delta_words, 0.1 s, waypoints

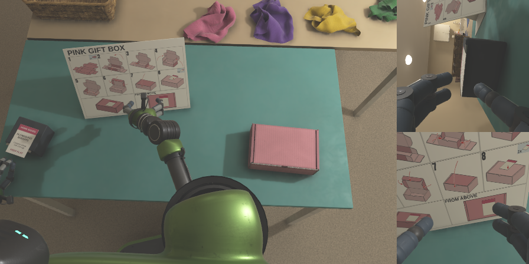R -192 1139 543, -7 67 74, 100 7 3, 75, tips 0 -47 145, 12 45 147, -12 45 146. L -679 1232 350, 31 3 95, -1 100 -3, 28, tips 0 23 146, 12 -22 147, -12 -22 147. Base. Camera 1309, 0 93 36, 100 0 0

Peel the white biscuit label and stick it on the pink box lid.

R right 2 up 1 near 1 tipnear 1 ccw 1 close 1t500501500i500500499m500500500 L right 0 tipaway 0 open 1t500500500i500500500m500500500 B500500500
